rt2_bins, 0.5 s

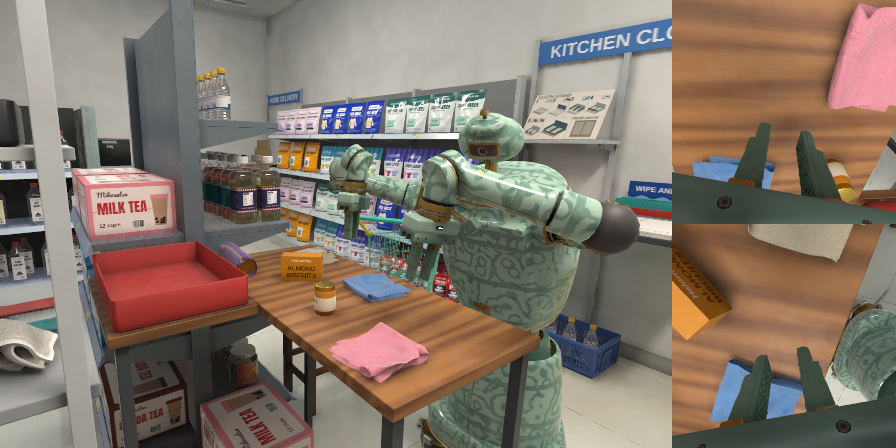R 516 -210 113, 7 0 -100, -89 -44 -7, 26. L 610 140 112, 12 -15 -98, 98 -13 14, 26. Base. Camera 1204 686 374, -57 -80 -20, -82 58 2

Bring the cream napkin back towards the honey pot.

0 111 57 119 127 138 166 187 128 128 128 128 128 128 194 128 128 128
